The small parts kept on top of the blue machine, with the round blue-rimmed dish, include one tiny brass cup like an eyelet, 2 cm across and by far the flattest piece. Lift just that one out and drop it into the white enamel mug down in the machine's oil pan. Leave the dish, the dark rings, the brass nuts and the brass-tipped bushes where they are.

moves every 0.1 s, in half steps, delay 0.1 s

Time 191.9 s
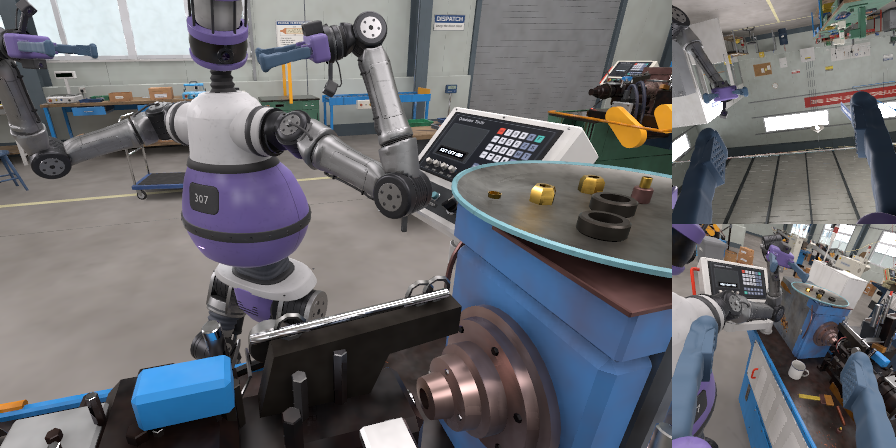C523 R358495477598507481481497402100e292563520 L460501451404519479523510403100e531565440

hold
L502502492499502496500
L508506481499502489500
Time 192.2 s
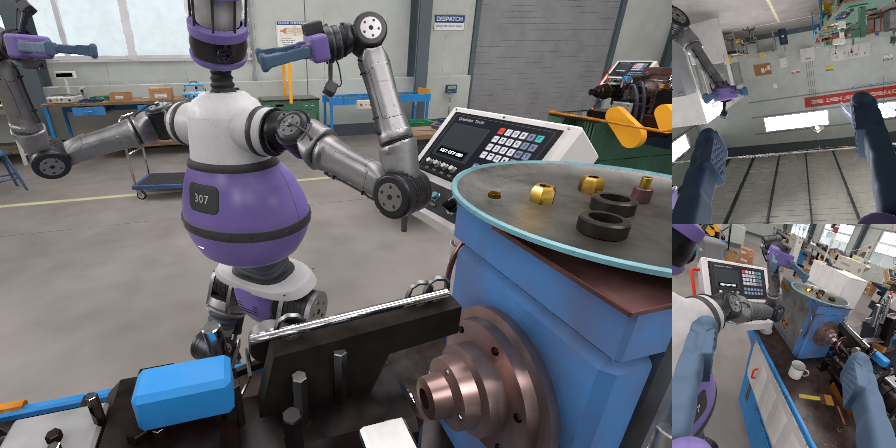C523 R358495477598507481481497402100e292563520 L460501451404520479523510403100e532565440

L514510469499504483500
L517512457498506479500
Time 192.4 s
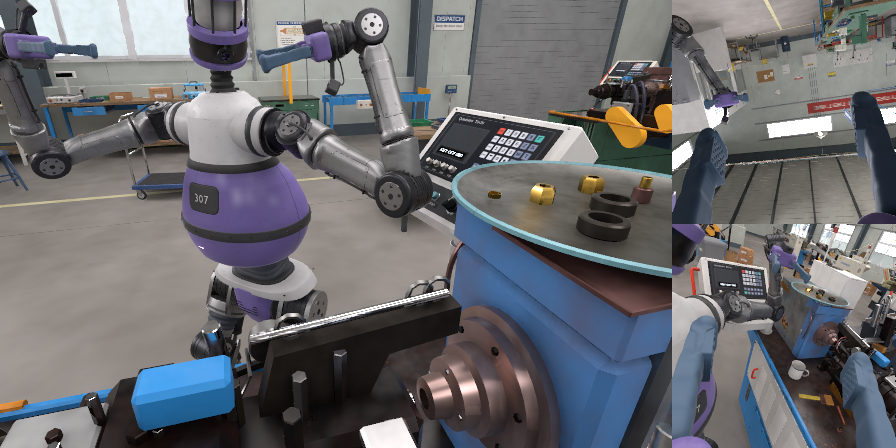C523 R358495477598507481481497402100e292563520 L461501448405524480523508403100e532564440

L521514446498506472500
L525516439495506467500
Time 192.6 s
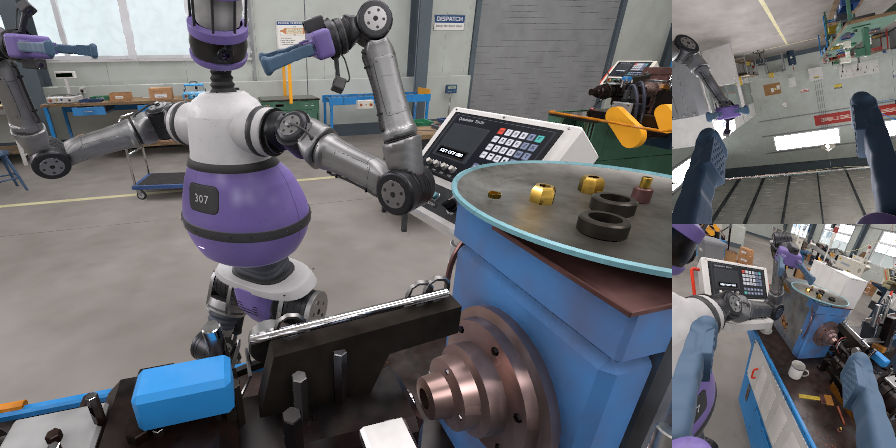C523 R358495477598507481481497402100e292563520 L463503443407532482520506402100e533563441

L530516436496508465500
L531518434496508465497
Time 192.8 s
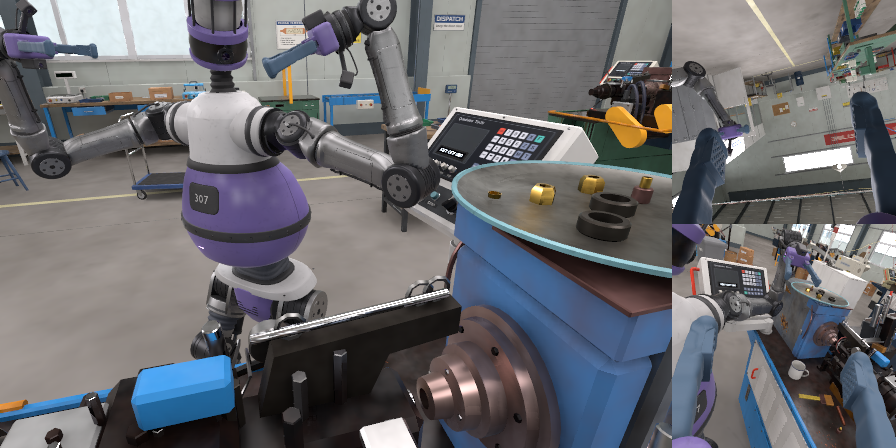C523 R358495477598507481481497402100e292563520 L466505436412544485518501402100e536559443

L531518434496506465500
L534516437496506465490
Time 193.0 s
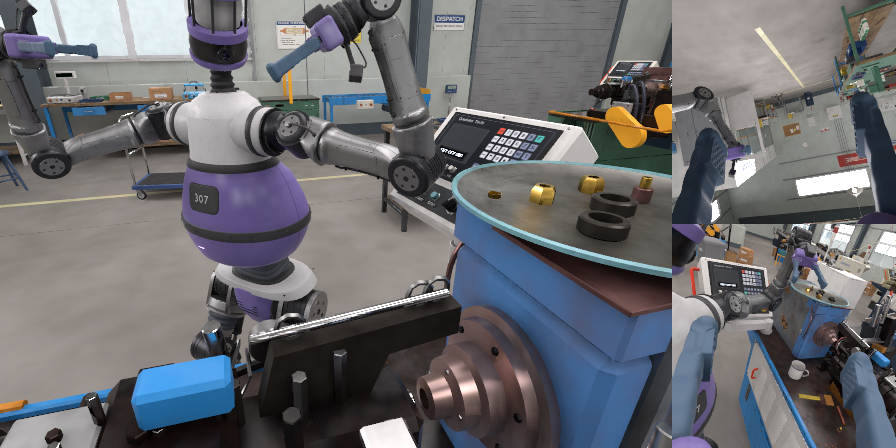C523 R358495477598507481481497402100e292563520 L470507428418555487514498401098e539553446

L536514438496508465500
L536514438496508465494
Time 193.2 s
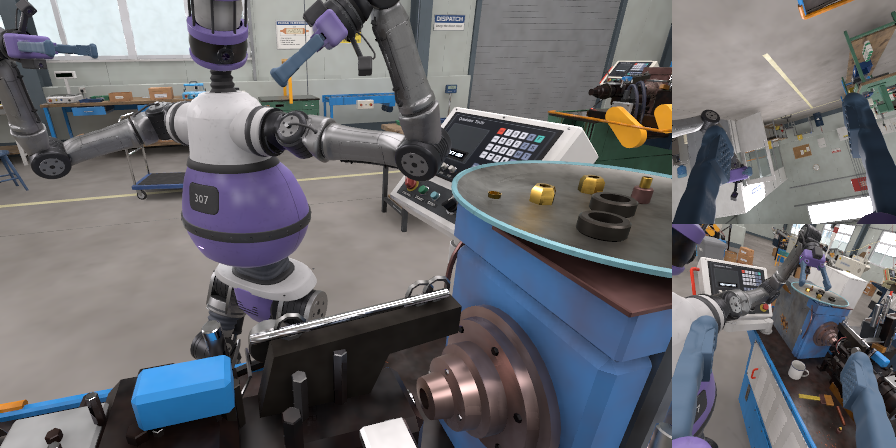C523 R358495477598507481481497402100e292563520 L474508422425565489511495401090e543546450

L540514439494506465500
L542514440494506465493
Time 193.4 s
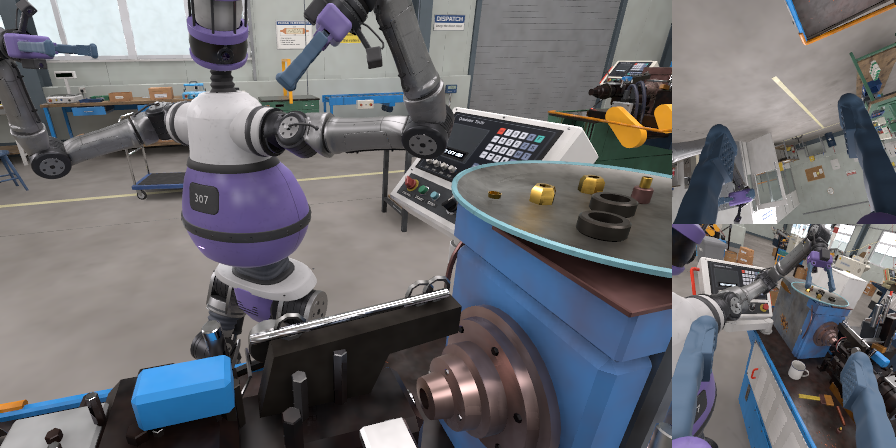C523 R358495477598507481481497402100e292563520 L479510413437577490505492400084e546530458

L543514440496508465500
L547512441496508465493
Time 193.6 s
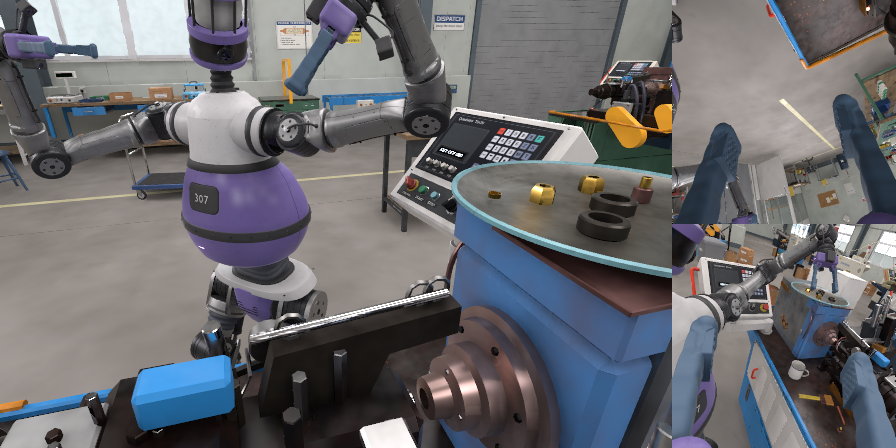C523 R358495477598507481481497402100e292563520 L483512408445583491502490400077e545525459

L551510444494508465500
L554510447494508465494e470428510
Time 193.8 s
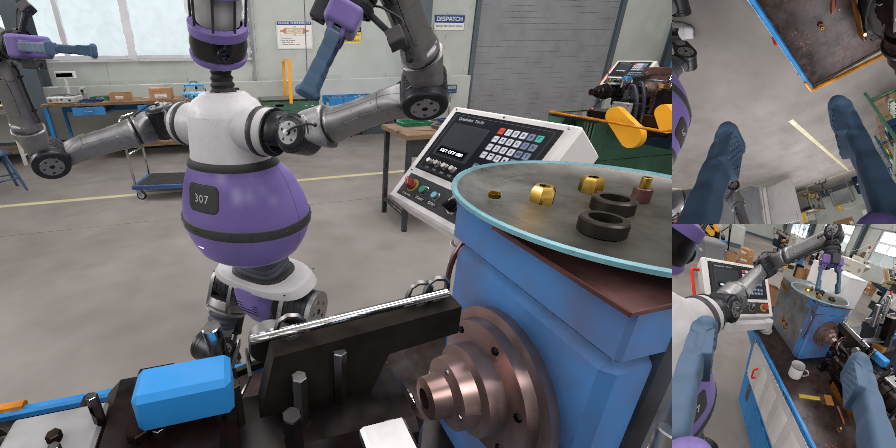C523 R358495477598507481481497402100e292563520 L488513401455589492497489401070e543516461

L558508453495506463500e466426515
L563506457495506463493e462432514
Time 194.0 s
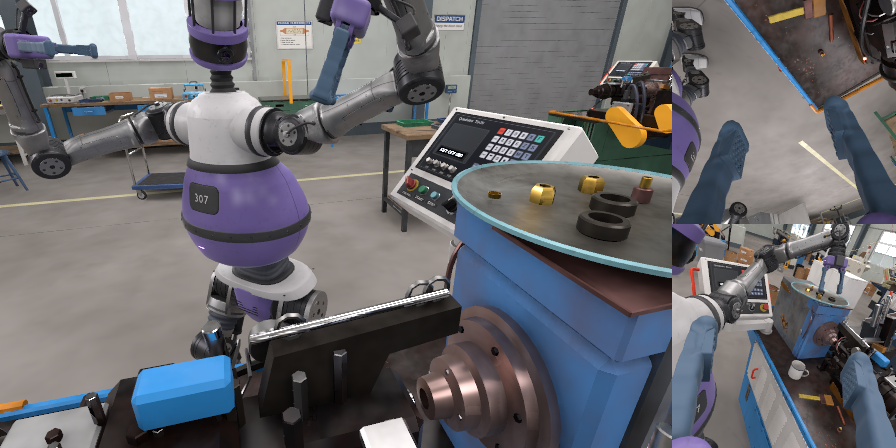C523 R358495477598507481481497402100e292563520 L495514396468594492492489401064e540508461

L566504462494508465500e462438514
L570502469494508465493e467450511
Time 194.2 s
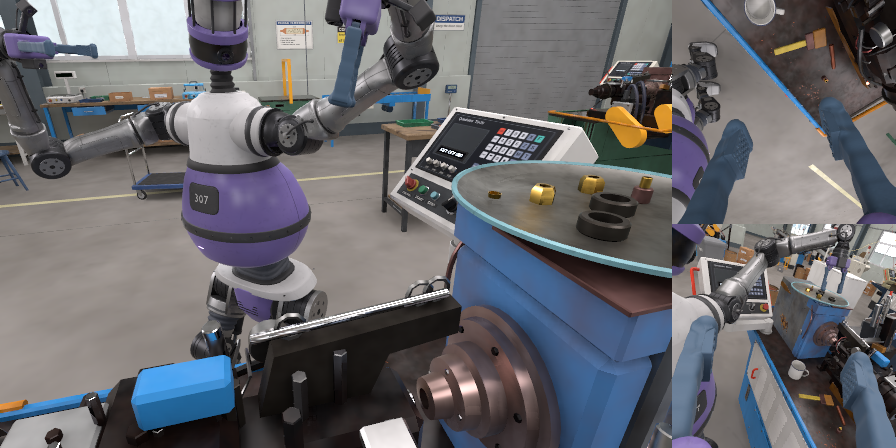C523 R358495477598507481481497402100e292563520 L502515391481598491488488401057e535501463

L575502475495508463500e475468505
L574502477496508465494
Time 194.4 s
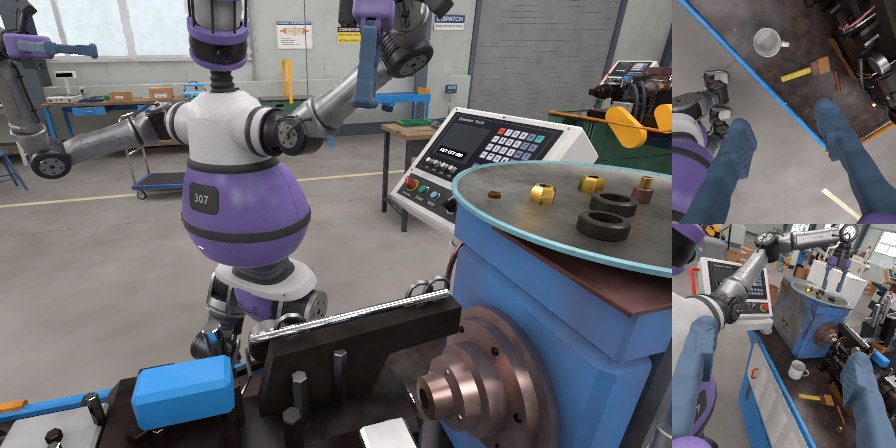C523 R358495477598507481481497402100e292563520 L512515388497599489482489402050e531494464

L574506477496508465500
L574512479495508463496
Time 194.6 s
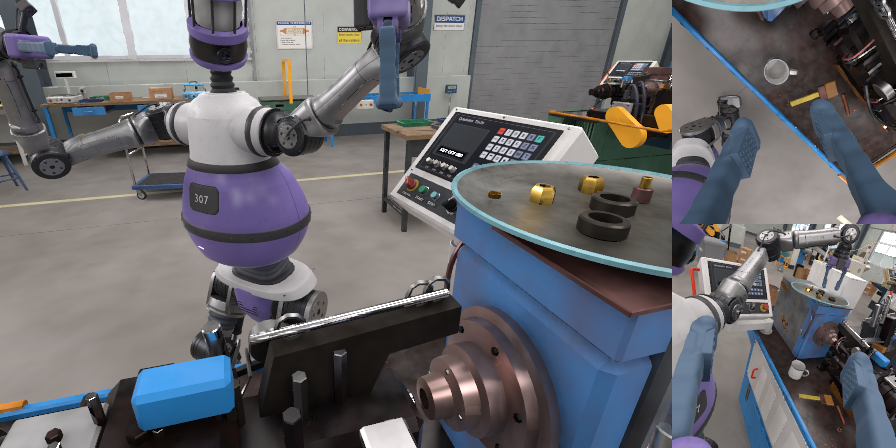C523 R358495477598507481481497402100e292563520 L518515386506599489478490403044e530493464

L572518478495508463500
L570524477494508465500
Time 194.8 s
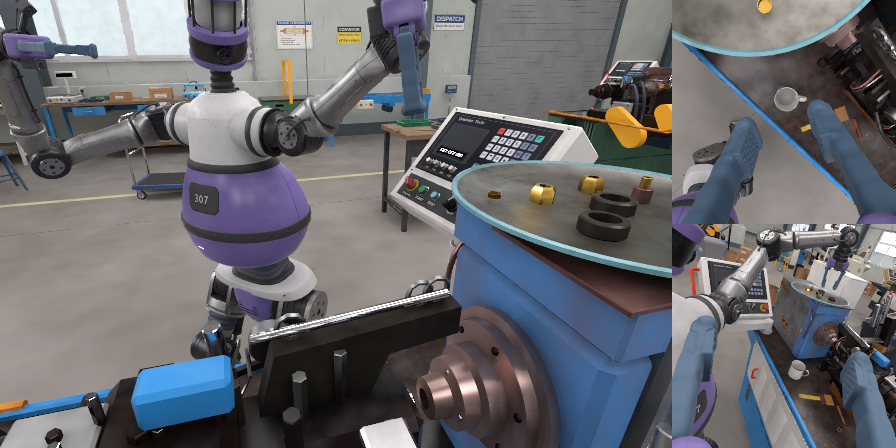C523 R358495477598507481481497402100e292563520 L526517383519597486474492404040e529493464

L563532478496508465500
L558538480496508465500
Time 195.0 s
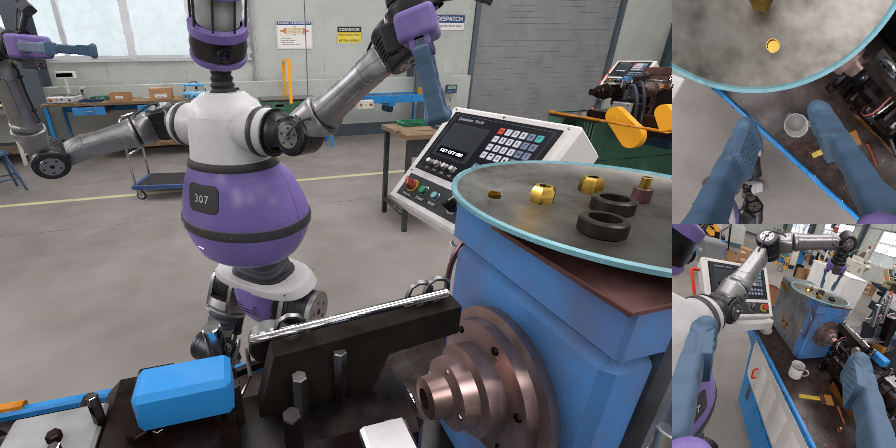C523 R358495477598507481481497402100e292563520 L536521380534593484469495405040e531494464

L547538483497508470500
L533536487497506474500
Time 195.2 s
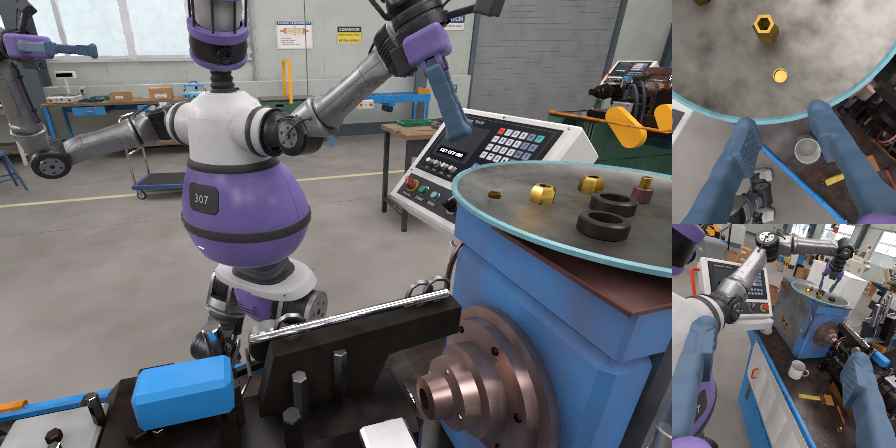C523 R358495477598507481481497402100e292563520 L540524379542589482466497406040e532495465

L521530492498504480500
L514520494498504487500
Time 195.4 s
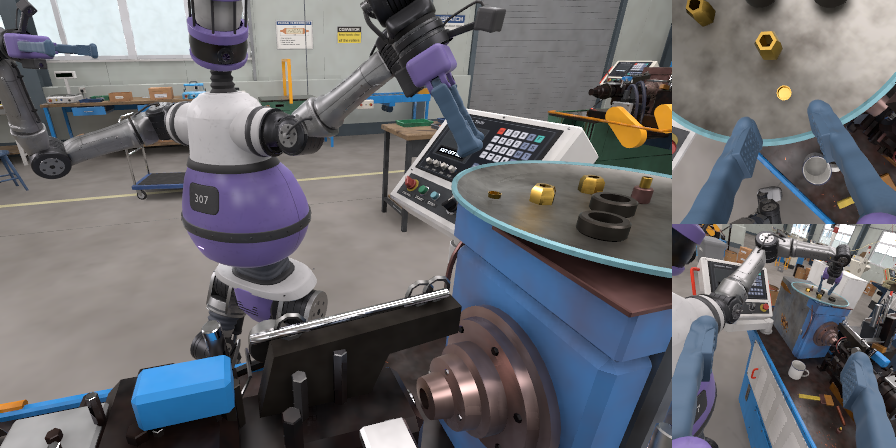C523 R358495477598507481481497402100e292563520 L543528377550584480464499407040e533496465

L509510497
hold
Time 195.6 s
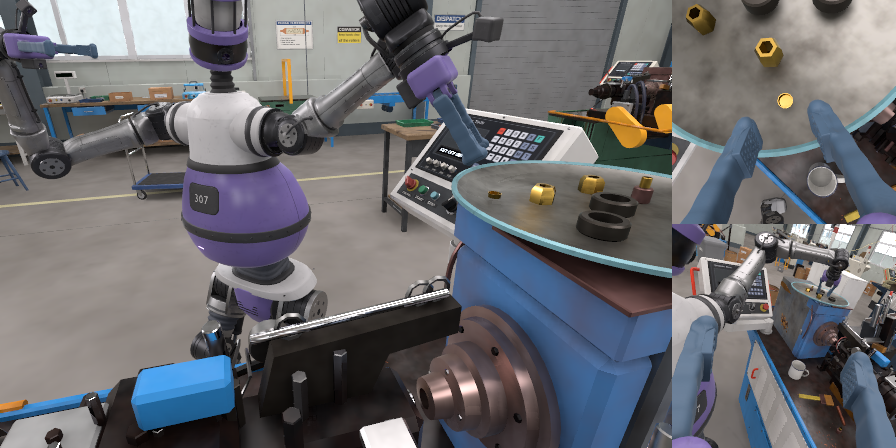C523 R358495477598507481481497402100e292563520 L545530377553582479463500407040e533496466

hold
L502502501500500500496
L512512495
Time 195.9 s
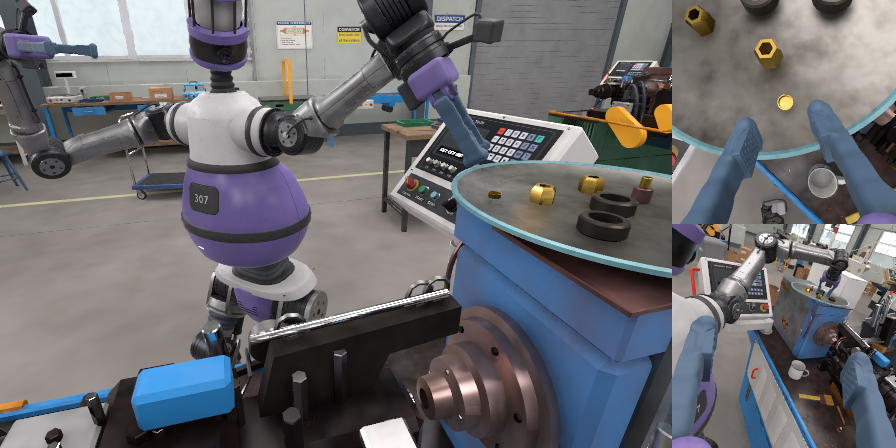C523 R358495477598507481481497402100e292563520 L545530377553582479463500407040e534497466

L522526490498500499490
L529534488
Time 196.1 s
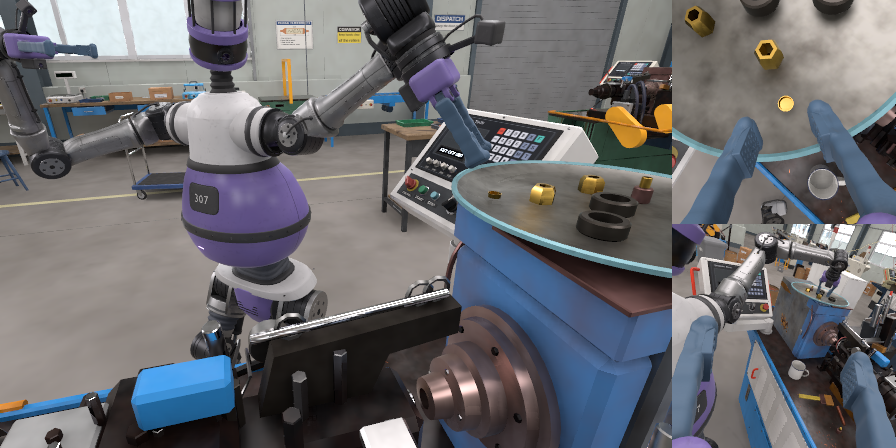C523 R357495477598507481481497402100e292563520 L546531376553582479463500407036e534497466

L529536488500500500497
L521532492
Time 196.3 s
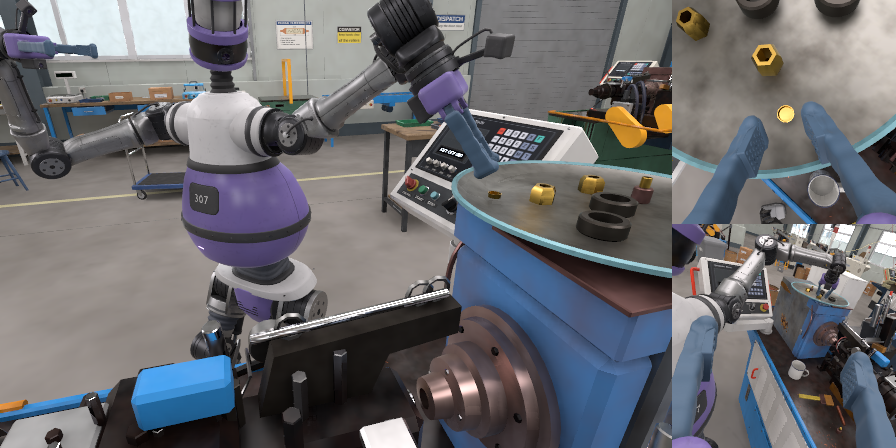C523 R358495477598507481481497402100e292563520 L550536375553582478463500407027e536500465

L514528496501500498497
L507520498
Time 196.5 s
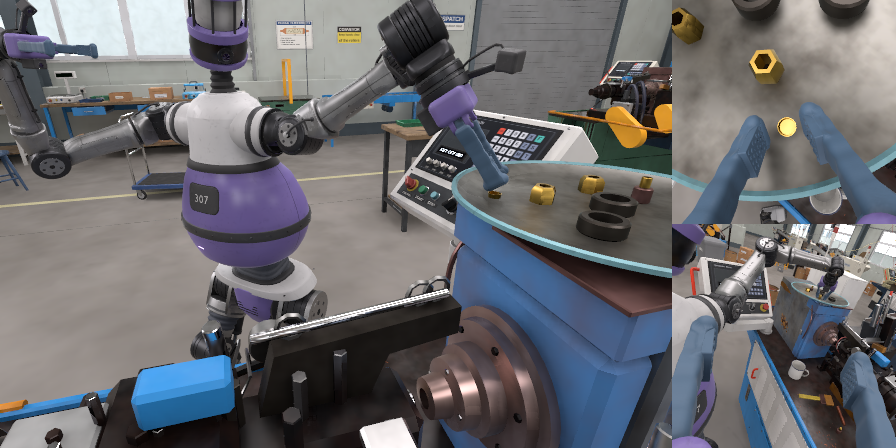C523 R358495477598507481481497402100e292563520 L552539374553582479463500407024e537502464

L502512499500500500496
L502508499
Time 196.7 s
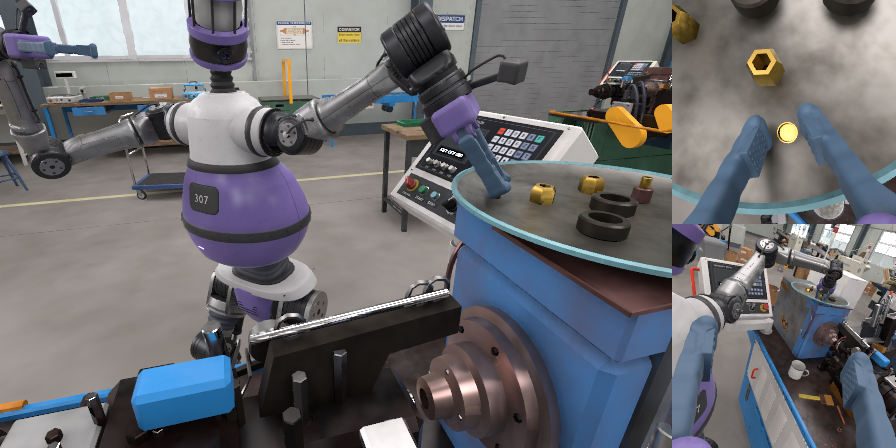C523 R358495477598507481481497402100e292563520 L553541374554582479463500407024e537502464

hold
L500502500
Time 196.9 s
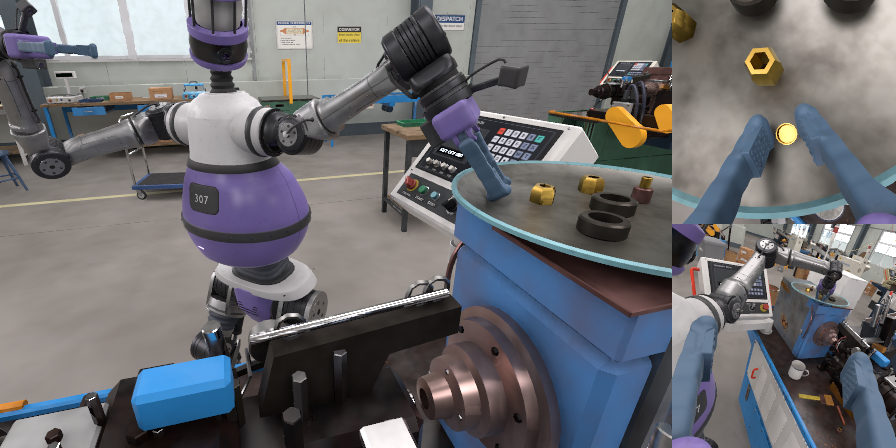C523 R358495477598507481481497402100e292563520 L553542374553582479463500407020e537502464

L500502500500500500493
hold
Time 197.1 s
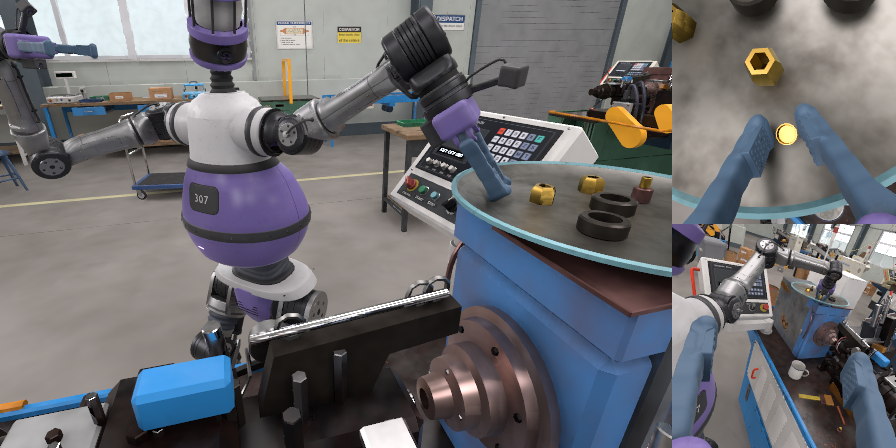C523 R358495477598507481481497402100e292563520 L553542374553582479463500407020e537502464

hold
hold
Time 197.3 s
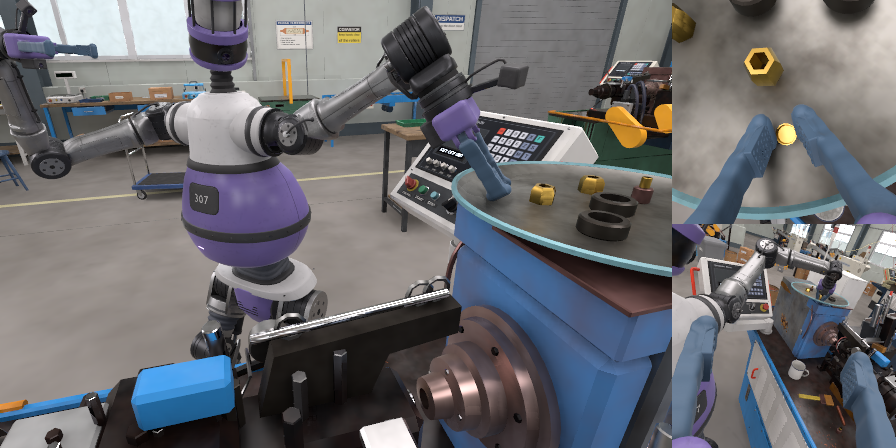C523 R358495477598507481481497402100e292563520 L553542374554582478463500407015e537502464

L500490500
L498474501
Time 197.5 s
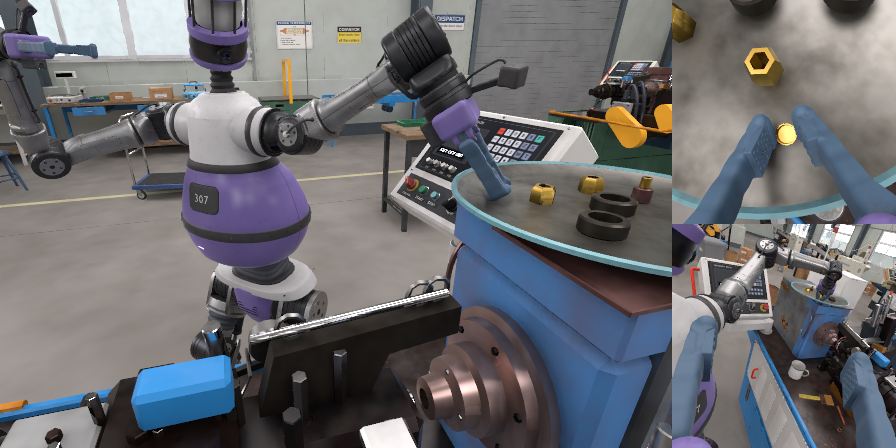C523 R358495477598507481481497402100e292563520 L553541374553582479463500407015e537502464

L488456505500502500500
L474448511500506500500
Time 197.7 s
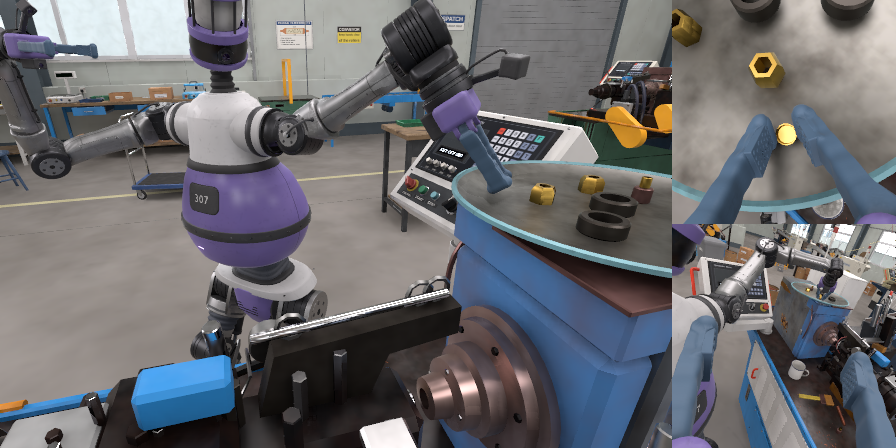C523 R358495477598507481481497402100e292563520 L552538374553582479463500407015e537501464

L447452523502512501500
L423464533501520502500
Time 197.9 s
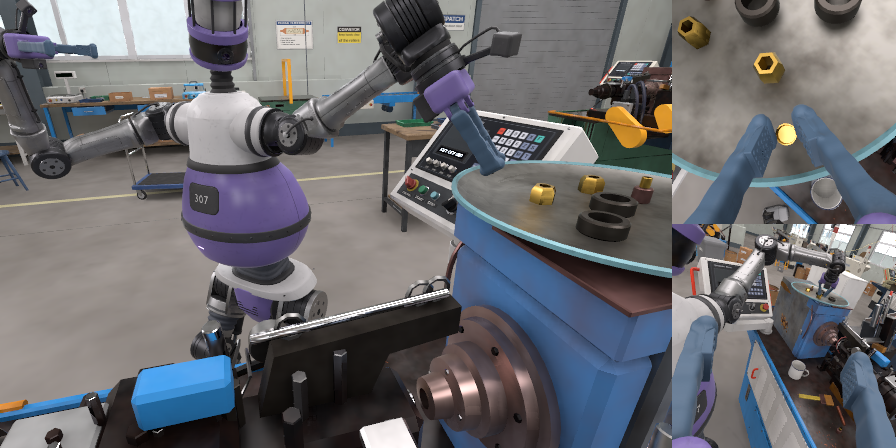C523 R358495477598507481481497402100e292563520 L548532376553582477460500408015e535499465

L411482538501524502500
L407502538503524503500
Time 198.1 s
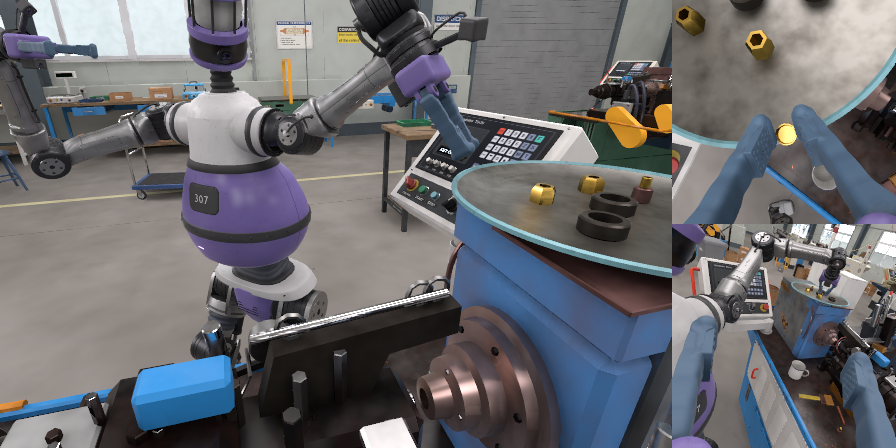C523 R358495477598507481481497402100e292563520 L539529380550582473452500412015e535496469

L412530536503524503500e516510517
L421554532503524503500
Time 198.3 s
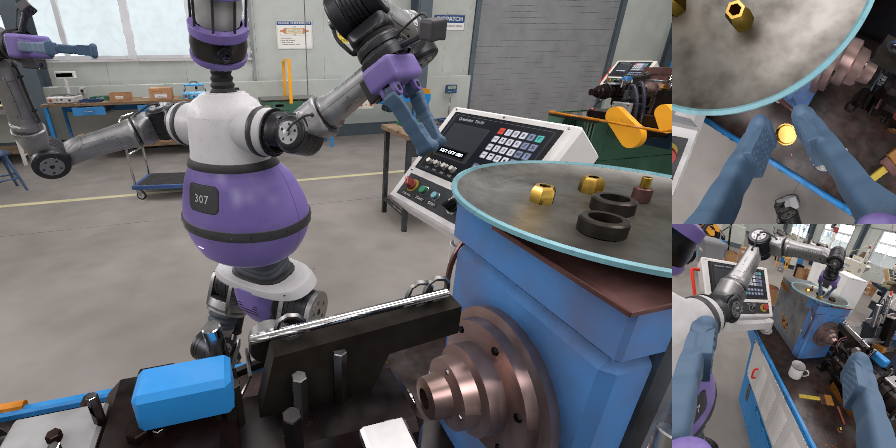C523 R357495477598507481481497402100e292563520 L526531385546583468442501419015e537496473

L435576526503524503500
L450588520503524503500
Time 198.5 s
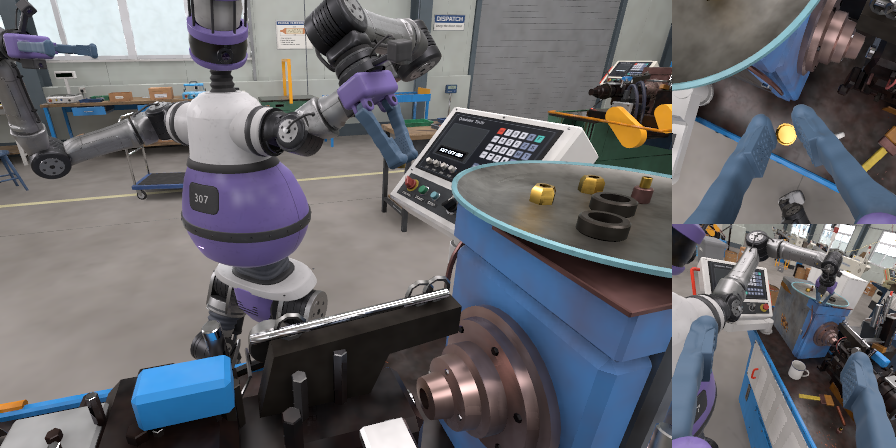C523 R358495477598507481481497402100e292563520 L519539388542583465435501424015e540499474

L460596515505526504500
L467598513503526503500
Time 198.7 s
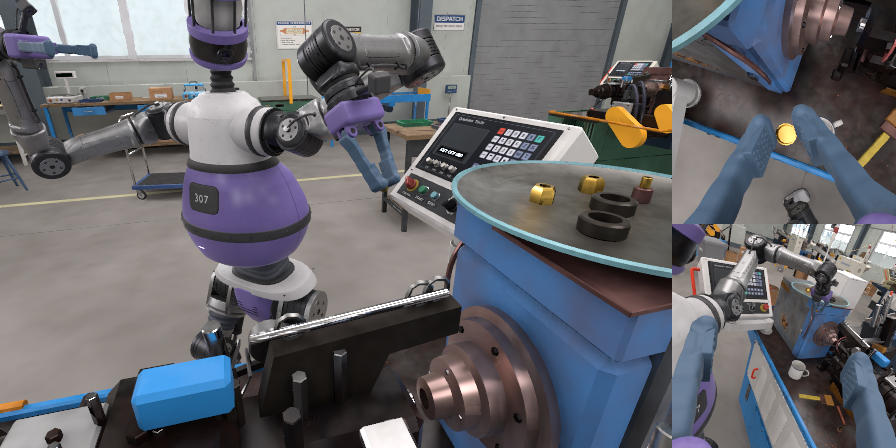C523 R358495477598507481481497402100e292563520 L515547389539584463429501429015e541501474

L471600512503524503500
L474600511503524503500
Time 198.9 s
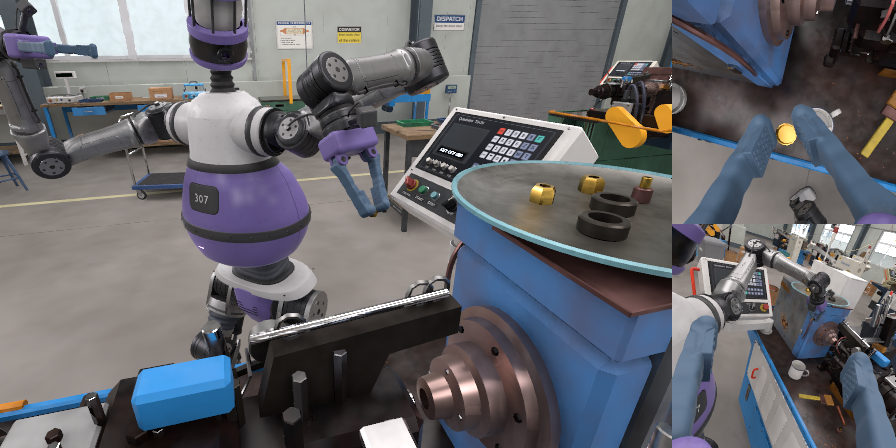C523 R358495477598507481481497402100e292563520 L512558391535585460423502437015e543505475

L477600508503524503500
L477600508503524503500
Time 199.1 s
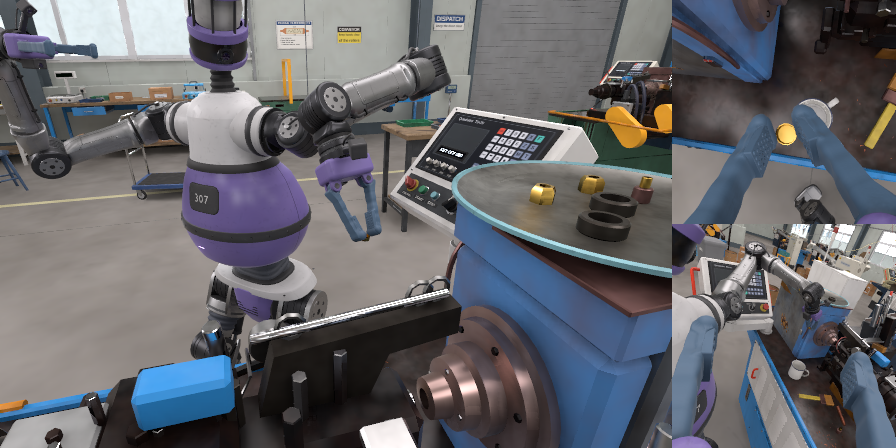C523 R358495477598507481481497402100e292563520 L509569392530586458417502444015e545509474

L481602507503524503500
L484602505503524503500
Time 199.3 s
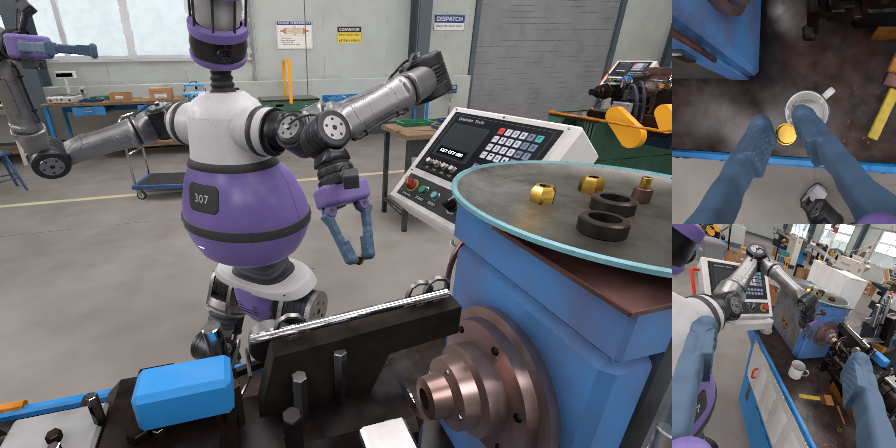C523 R358495477598507481481497402100e292563520 L506584393524587456411501454015e546512472

L486600506503524503500
L488598505501524502500
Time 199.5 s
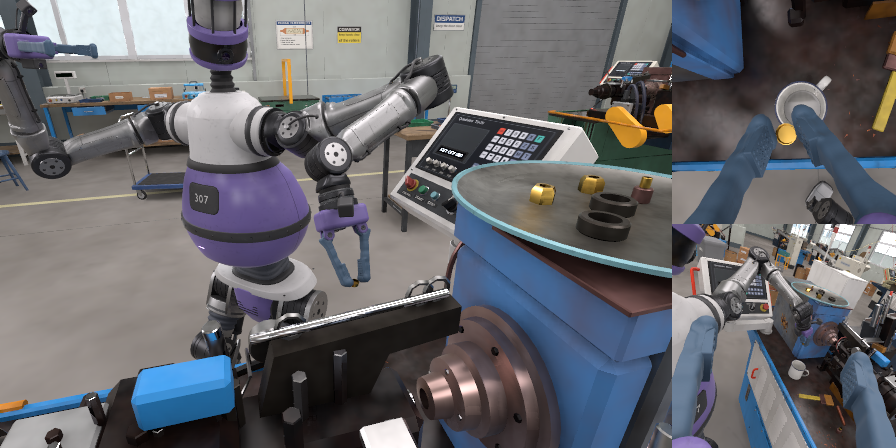C523 R358495477598507481481497402100e292563520 L505595393519587455407501463015e546515470

L495584503501518502500
L498568501501512502500
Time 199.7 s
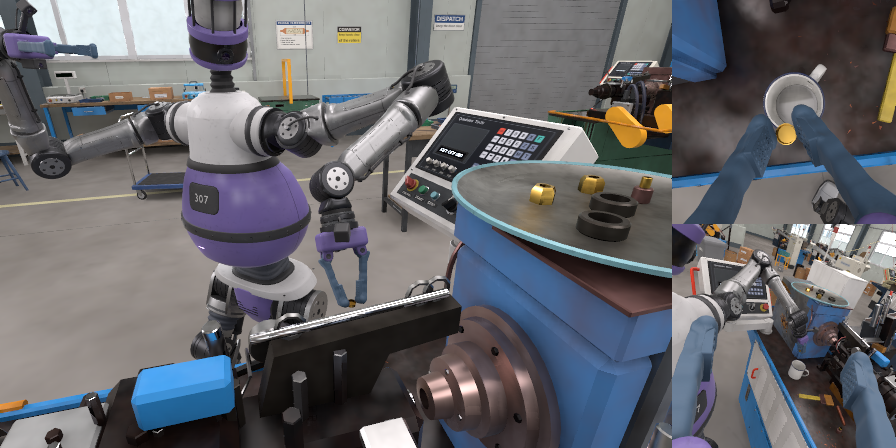C523 R358495477598507481481497402100e292563520 L504605394515588455405500470015e546518467

L498550499
L500534500
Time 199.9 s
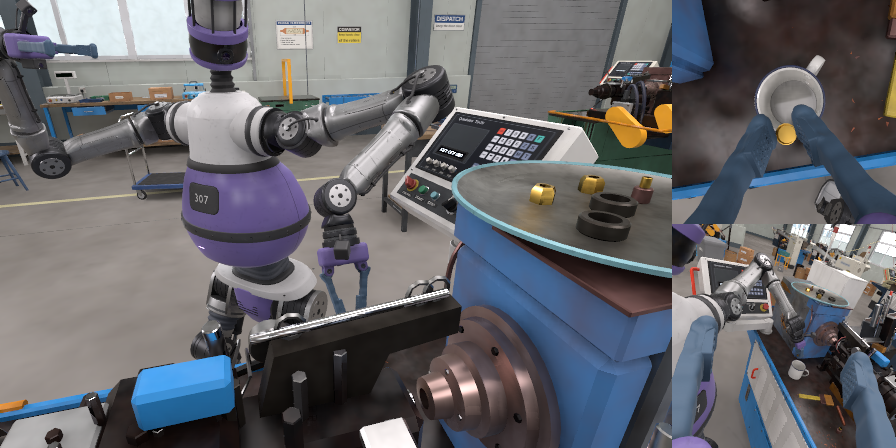C523 R358495477598507481481497402100e292563520 L504611394513588454404500472015e547520465

L500516500
hold
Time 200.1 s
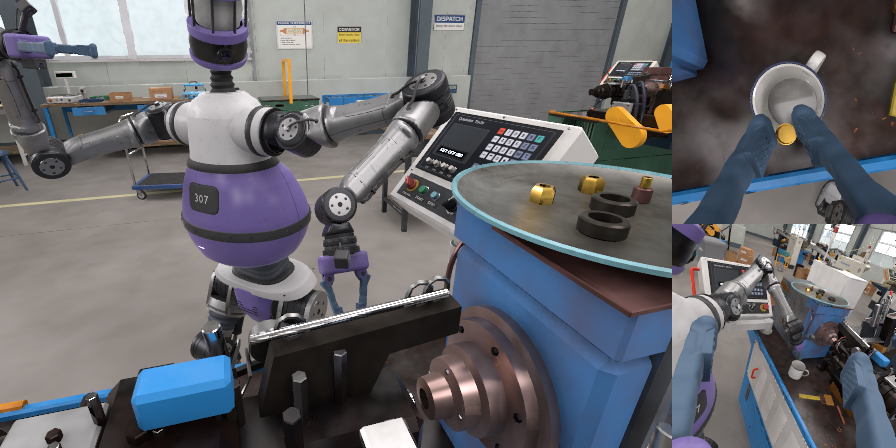C523 R358495477598507481481497402100e292563520 L504613394513588454404500472015e547521464

hold
L505520485
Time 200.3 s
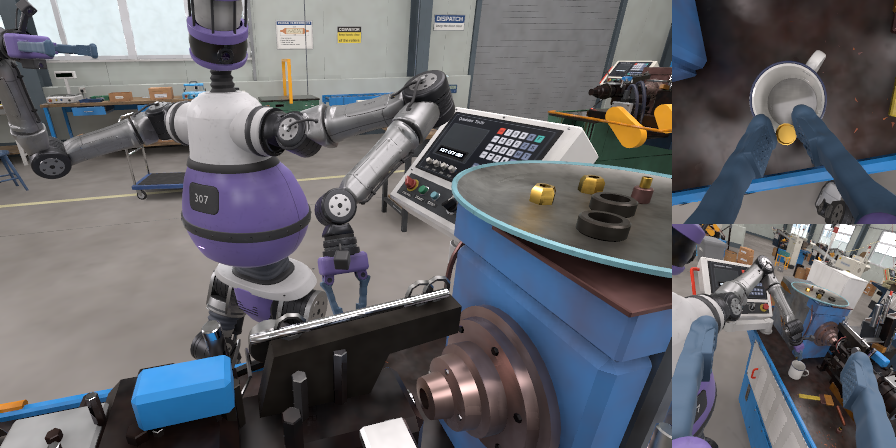C523 R358495477598507481481497402100e292563520 L504613394513588454404500472015e547521464

L507542469
L508562467
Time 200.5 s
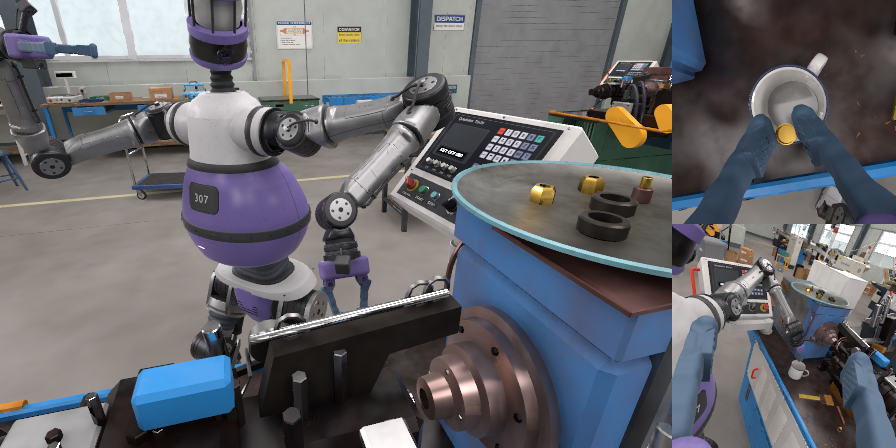C523 R358495477598507481481497402100e292563520 L505618390513588454404500472015e546526461

L506568473
L503558484
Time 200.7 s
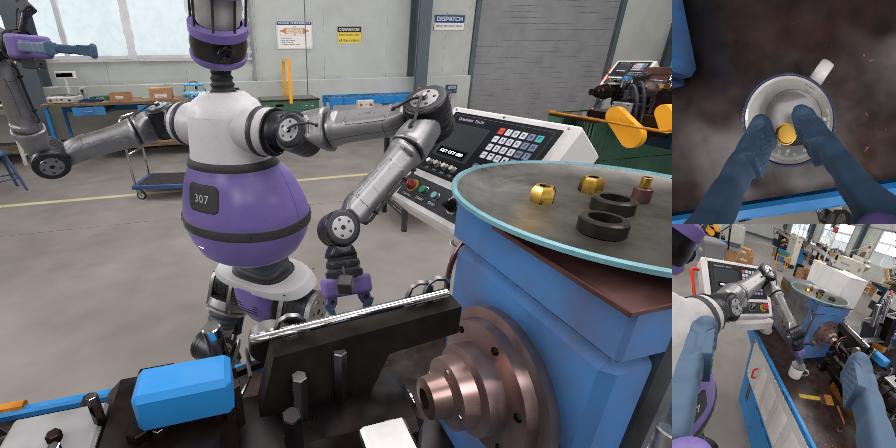C523 R358495477598507481481497402100e292563520 L505624388513588455404500472015e546528459

L502544494
L501524498
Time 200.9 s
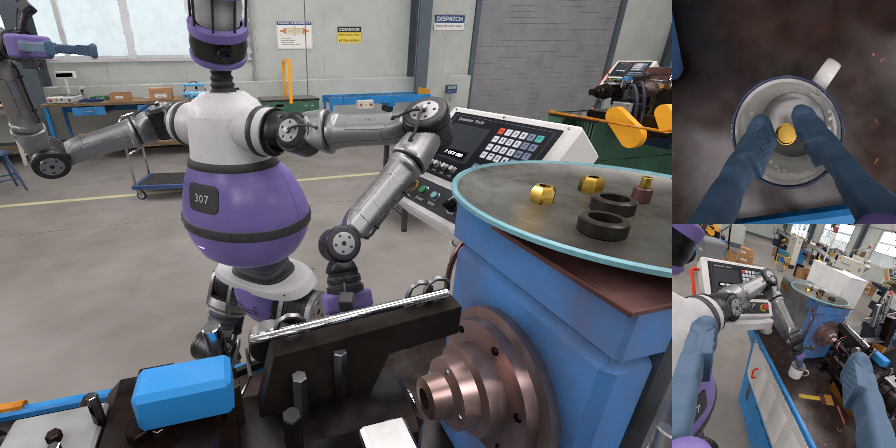C523 R358495477598507481481497402100e292563520 L506630386513588454404500472015e546534457

hold
hold
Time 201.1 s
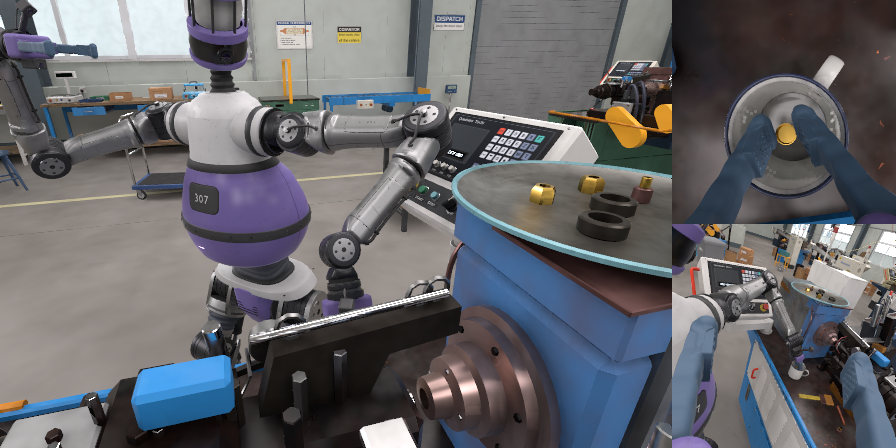C523 R358495477598507481481497402100e292563520 L506632386513588454404500472015e546536456

hold
L500500500500500500509
hold
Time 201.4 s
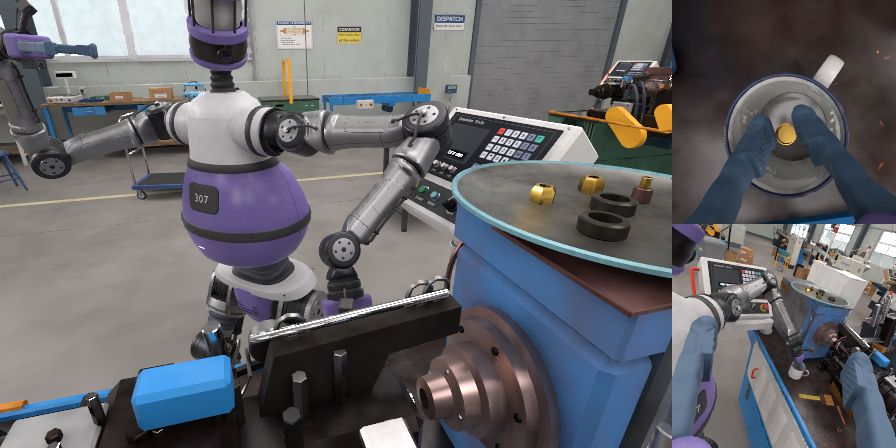C523 R358495477598507481481497402100e292563520 L506632386513588454404500472015e546536456

hold
hold
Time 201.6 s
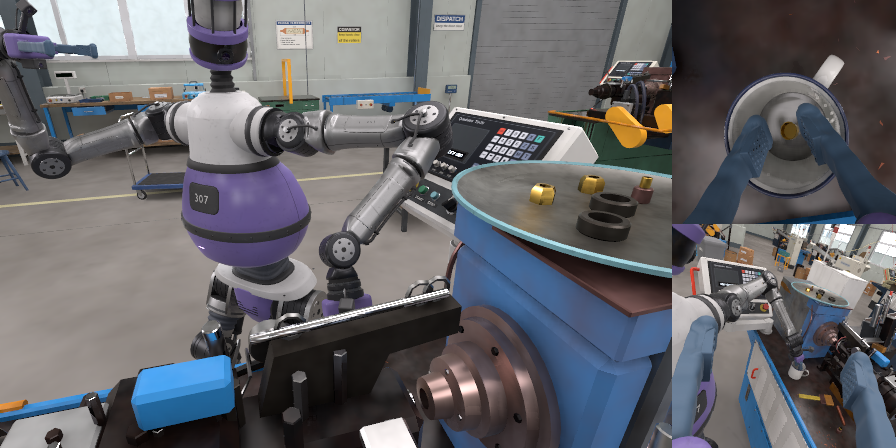C523 R358495477598507481481497402100e292563520 L506632386513588454404500472024e546536456

L500488500
L499468502
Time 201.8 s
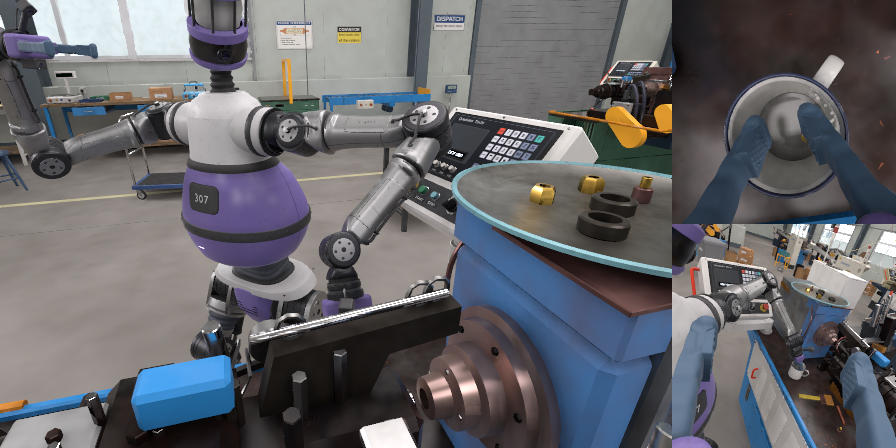C523 R358495477598507481481497402100e292563520 L506632386513588454404500472024e546536456

L498442508500500500516
L494418519
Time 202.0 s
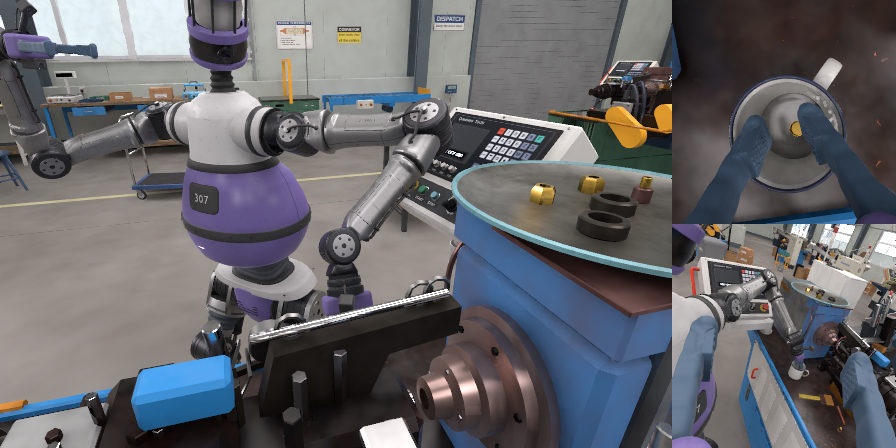C523 R358495477598507481481497402100e292563520 L506628386513588454404500472024e546534457

L490404533500500500540
L488404540500500500540e503436551
